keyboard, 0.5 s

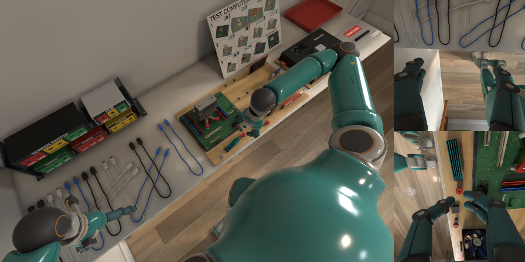R 167 724 344, -3 100 5, -59 -6 81, 15, tips 0 -17 145, 12 15 146, -12 16 146. L -274 578 -12, 0 100 0, 81 0 58, 126, tips 0 75 145, 12 -74 147, -12 -74 147. Base. Camera 795, -5 90 43, 100 5 0

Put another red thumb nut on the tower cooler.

R> f41
